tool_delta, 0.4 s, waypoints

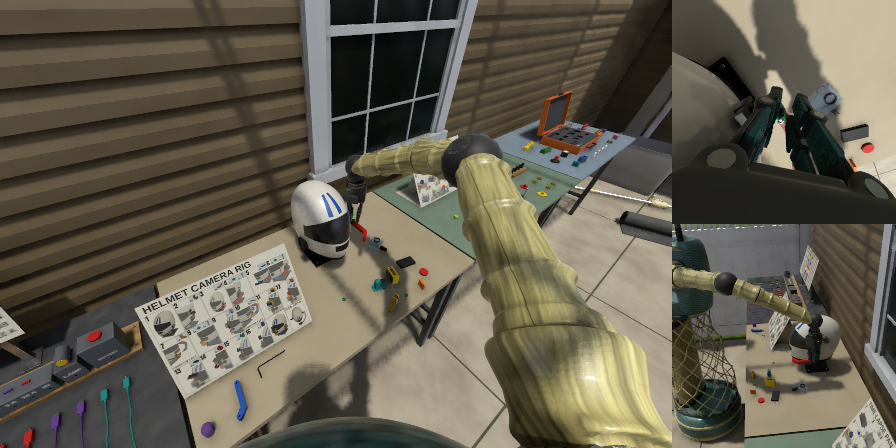R 80 698 887, 1 100 0, 98 -1 -19, 17. Base. Head -15 40. Camera 1683, 0 64 77, 100 0 0

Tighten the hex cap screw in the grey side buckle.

R496490501500500417484 B500500500
